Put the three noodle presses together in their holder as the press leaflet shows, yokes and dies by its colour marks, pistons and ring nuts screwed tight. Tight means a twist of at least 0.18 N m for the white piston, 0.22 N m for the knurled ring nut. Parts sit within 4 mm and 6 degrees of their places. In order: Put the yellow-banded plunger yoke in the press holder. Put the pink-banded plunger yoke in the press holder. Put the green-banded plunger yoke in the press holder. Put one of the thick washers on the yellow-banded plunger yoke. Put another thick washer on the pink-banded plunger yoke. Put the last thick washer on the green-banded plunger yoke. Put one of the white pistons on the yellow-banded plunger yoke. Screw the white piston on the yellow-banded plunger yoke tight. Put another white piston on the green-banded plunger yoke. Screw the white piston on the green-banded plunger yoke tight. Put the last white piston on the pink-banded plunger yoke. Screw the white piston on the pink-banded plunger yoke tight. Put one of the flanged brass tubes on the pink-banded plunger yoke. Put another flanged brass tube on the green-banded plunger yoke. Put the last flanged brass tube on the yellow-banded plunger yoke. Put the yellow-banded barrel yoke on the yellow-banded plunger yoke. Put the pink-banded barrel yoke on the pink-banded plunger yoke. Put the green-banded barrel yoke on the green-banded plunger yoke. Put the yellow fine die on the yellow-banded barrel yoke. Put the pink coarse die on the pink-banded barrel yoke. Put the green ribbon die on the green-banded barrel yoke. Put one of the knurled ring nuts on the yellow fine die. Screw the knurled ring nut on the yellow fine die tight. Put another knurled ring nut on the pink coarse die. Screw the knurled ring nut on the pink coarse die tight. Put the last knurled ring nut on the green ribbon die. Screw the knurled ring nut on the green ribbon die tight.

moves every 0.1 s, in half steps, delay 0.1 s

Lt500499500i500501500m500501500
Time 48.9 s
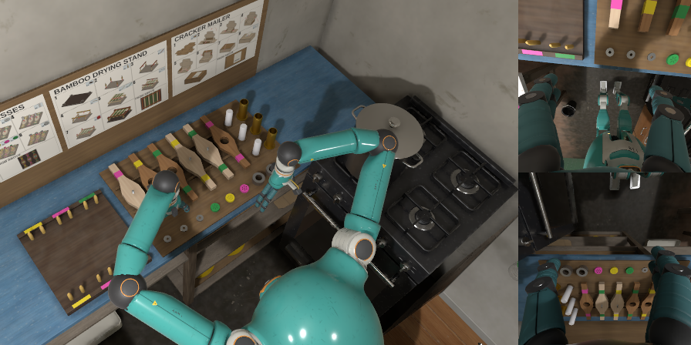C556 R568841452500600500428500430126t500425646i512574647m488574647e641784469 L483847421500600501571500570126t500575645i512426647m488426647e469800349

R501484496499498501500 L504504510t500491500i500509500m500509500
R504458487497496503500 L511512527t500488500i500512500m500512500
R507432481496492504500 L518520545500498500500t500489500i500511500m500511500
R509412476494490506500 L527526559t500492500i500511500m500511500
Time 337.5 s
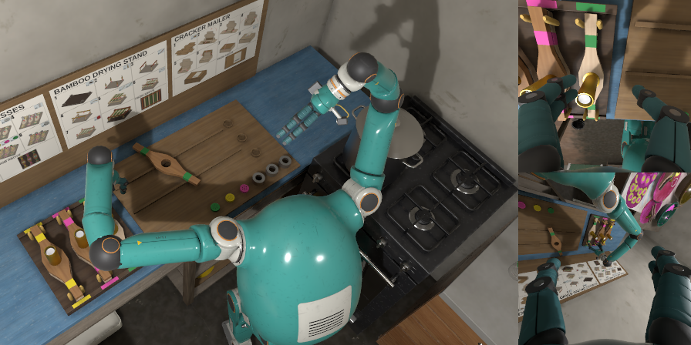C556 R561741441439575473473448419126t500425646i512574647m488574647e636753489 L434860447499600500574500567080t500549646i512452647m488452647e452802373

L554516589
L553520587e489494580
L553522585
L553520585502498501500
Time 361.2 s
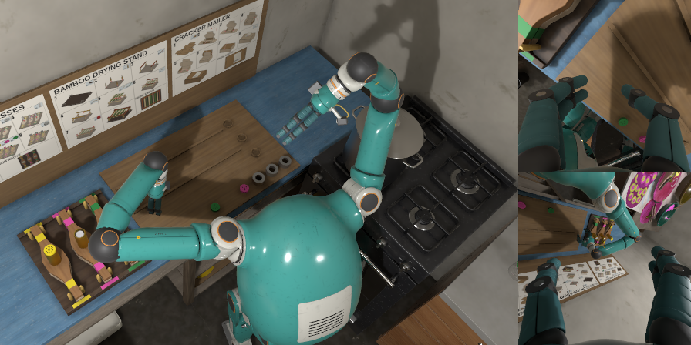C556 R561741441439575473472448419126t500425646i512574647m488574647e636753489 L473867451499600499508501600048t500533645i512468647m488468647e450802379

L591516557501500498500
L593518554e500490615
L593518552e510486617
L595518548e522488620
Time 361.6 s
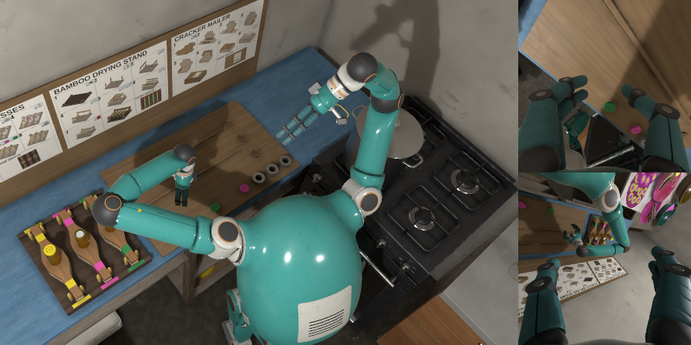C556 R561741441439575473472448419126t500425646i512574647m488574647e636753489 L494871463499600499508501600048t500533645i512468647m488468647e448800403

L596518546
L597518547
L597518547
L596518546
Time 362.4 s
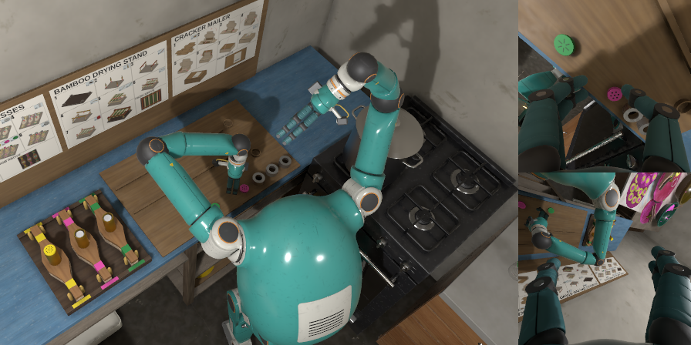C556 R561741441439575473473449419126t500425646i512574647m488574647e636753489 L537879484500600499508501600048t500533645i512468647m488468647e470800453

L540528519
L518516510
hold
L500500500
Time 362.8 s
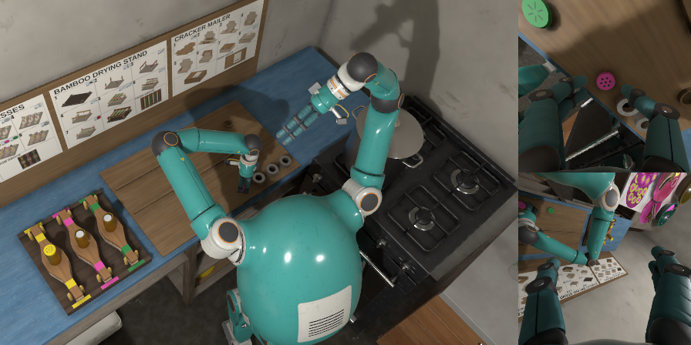C556 R561741441439575473473448419126t500425646i512574647m488574647e636753489 L545883488500600500508500600048t500533645i512468647m488468647e479803462

hold
L500504500
L506520502
L511538505
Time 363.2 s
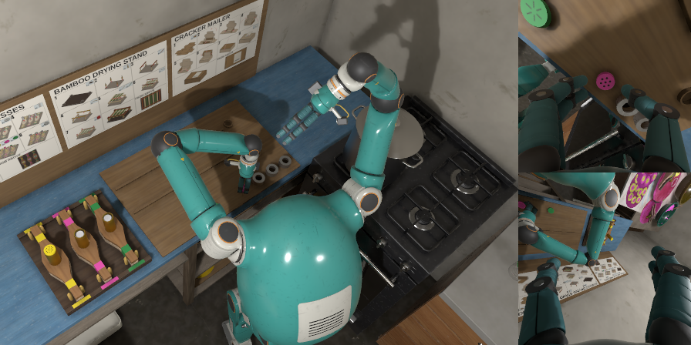C556 R561741441439575473473448419126t500425646i512574647m488574647e636753489 L545884488500600500508500600048t500533645i512468647m488468647e479803462

L509544504
L504540502
L500524500
hold
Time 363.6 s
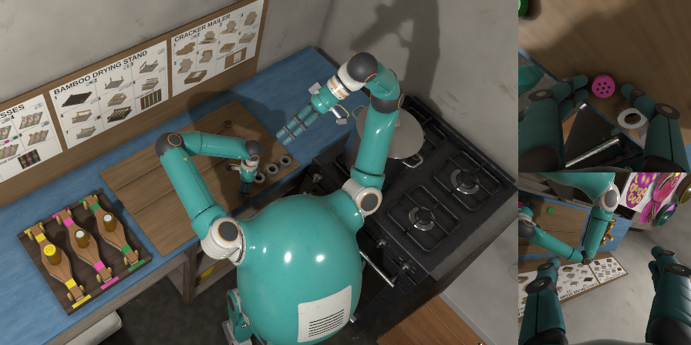C556 R561741441439575473473448419126t500425646i512574647m488574647e636753489 L547893488500600500508500600048t500533645i512468647m488468647e481808465

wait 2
Lt500495500i500505500m500505500
hold
Lt500495500i500505500m500505500
Lt500495500i500505500m500505500
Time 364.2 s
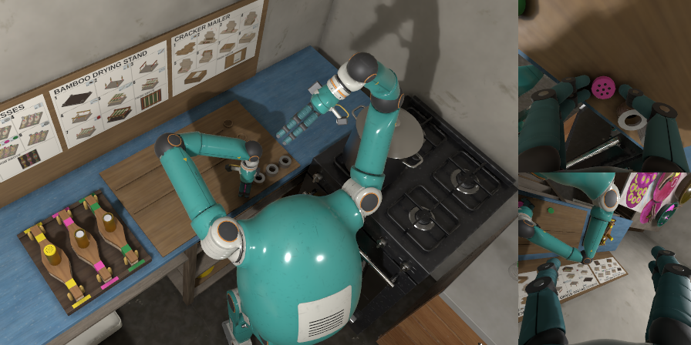C556 R561741441439575473473448419126t500425646i512574647m488574647e636753489 L546893488500600500508500600040t500529645i512472647m488472647e481809465

Lt500495500i500505500m500505500
Lt500495500i500505500m500505500
Lt500495500i500505500m500505500
Lt500495500i500505500m500505500
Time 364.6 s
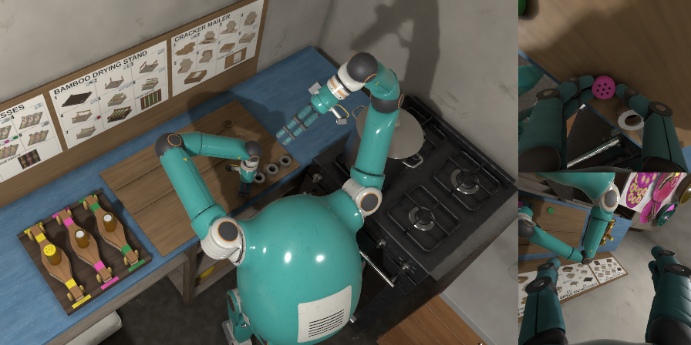C556 R561741441439575473473448419126t500425646i512574647m488574647e636753489 L547893488500600500508500600028t500523646i512478647m488478647e481809465

Lt500498500i500501500m500502500
Lt500494497i500505498m500505498
Lt500489496i500508497m500509497
Lt500487495i500510497m500510497
L500486500t500487496m500510497
L498462499
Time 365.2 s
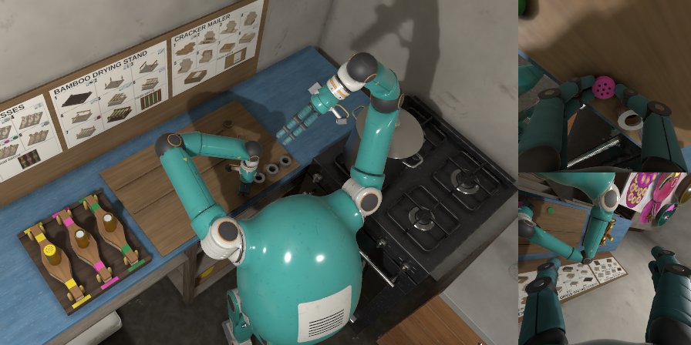C556 R561741441439575473473448419126t500425646i512574647m488574647e636753489 L546893488500600500508500600026t500522645i512479646m488479646e481809465

L481450488
L450454470i500510497
L424464458e434468434
L413472453
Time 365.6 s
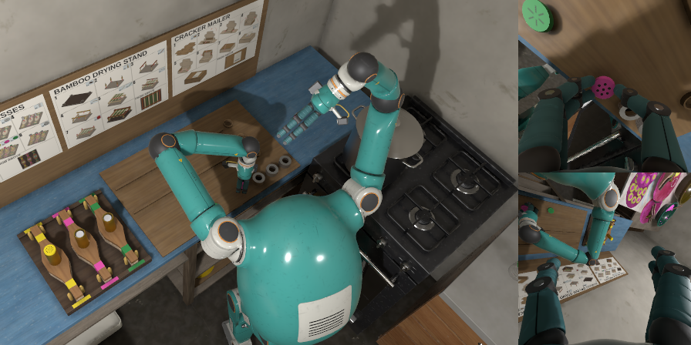C556 R561741441439574473473448419126t500425646i512574647m488574647e636753489 L541884485500600500508500600026t500521645i512479646m488479646e475804459

L410476450
L410480450
L412480451
L412478451e450490386
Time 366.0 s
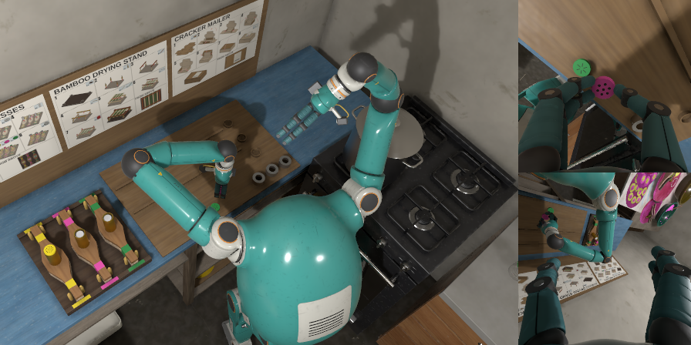C556 R561741441439574473473448419126t500425646i512574647m488574647e636753489 L521878475500600500508500600026t500521645i512479646m488479646e459800439

L410476450e461490380
L410478452e469498377
L410478452e480502377
L412478451
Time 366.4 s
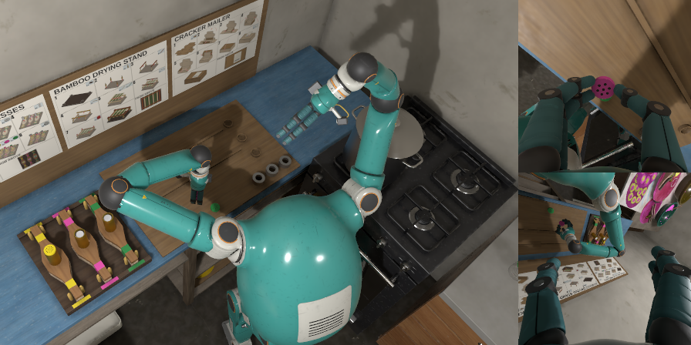C556 R561741441439574473473448419126t500425646i512574647m488574647e636753489 L501873463500600500508500600026t500521645i512479646m488479646e450799412

L412478451
L410478452
L408478451
L410478452
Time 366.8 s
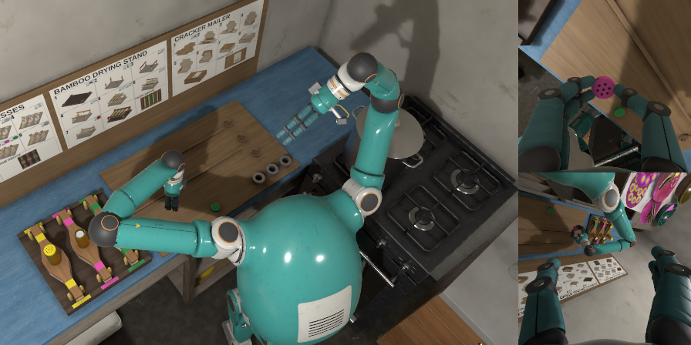C556 R561741441439574473473448419126t500425646i512574647m488574647e636753489 L481868452500600500508500600026t500521645i512479646m488479646e449801386

L410478452
L410478450
L410478452e523516440
L410480452e520516452
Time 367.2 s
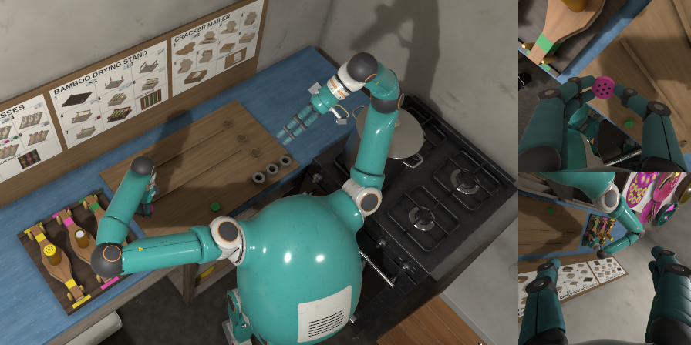C556 R561741441439574473473448419126t500425646i512574647m488574647e636753489 L461863441500600500508500600026t500521645i512479646m488479646e454803367

L410478452e519512460
L410478452e515508469
L410478452
L410478452
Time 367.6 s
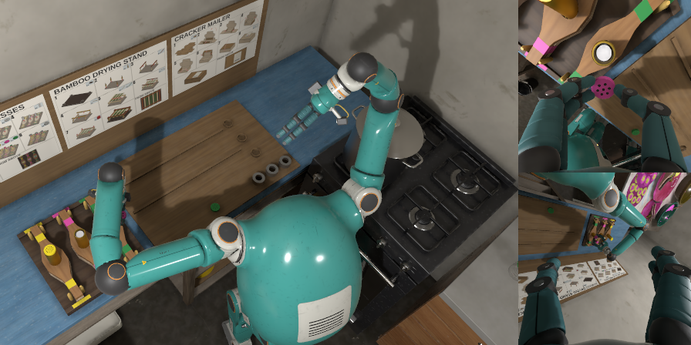C556 R561741441439574473473448419126t500425646i512574647m488574647e636753489 L441859430500600500508500600026t500521645i512479646m488479646e458806358

L412480451
L413480453
L425490460e496504505
L449506472
